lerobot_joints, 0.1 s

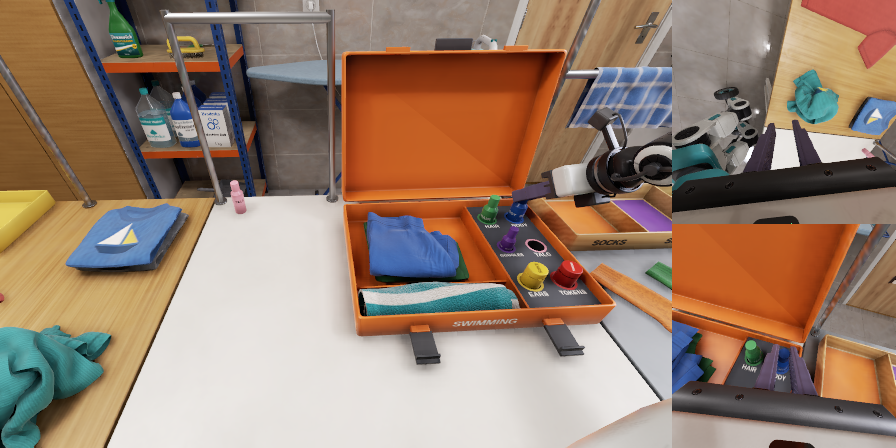R joints 45 105 -62 100 -95 29 18, 477 -621 898, 69 -15 -71, -21 -98 0, 19. L joints 81 86 -50 116 113 -103 -54, 353 355 1022, 14 -26 -96, 99 2 14, 31. Torso joints 293. Base. Head -24 40. Camera 148 -35 1271, 70 -31 -64, -41 -91 0
{"right_j1.pos": 45.2, "right_j2.pos": 104.7, "right_j3.pos": -62.0, "right_j4.pos": 99.8, "right_j5.pos": -95.2, "right_j6.pos": 28.8, "right_j7.pos": 17.8, "right_grip.pos": 15, "left_j1.pos": 81.4, "left_j2.pos": 86.5, "left_j3.pos": -50.4, "left_j4.pos": 116.2, "left_j5.pos": 112.6, "left_j6.pos": -102.5, "left_j7.pos": -53.8, "left_grip.pos": 24, "t1.pos": 292.6, "forward.pos": 0.0, "left.pos": 0.0, "turn_left.pos": 0.0, "pan.pos": -24.1, "tilt.pos": 40.0}

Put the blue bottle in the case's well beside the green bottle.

{"right_j1.pos": 44.9, "right_j2.pos": 104.5, "right_j3.pos": -62.5, "right_j4.pos": 99.7, "right_j5.pos": -95.8, "right_j6.pos": 28.1, "right_j7.pos": 18.2, "right_grip.pos": 12, "left_j1.pos": 81.4, "left_j2.pos": 86.5, "left_j3.pos": -50.4, "left_j4.pos": 116.2, "left_j5.pos": 112.6, "left_j6.pos": -102.5, "left_j7.pos": -53.8, "left_grip.pos": 24, "t1.pos": 292.6, "forward.pos": 0.0, "left.pos": 0.0, "turn_left.pos": 0.0, "pan.pos": -24.0, "tilt.pos": 40.0}
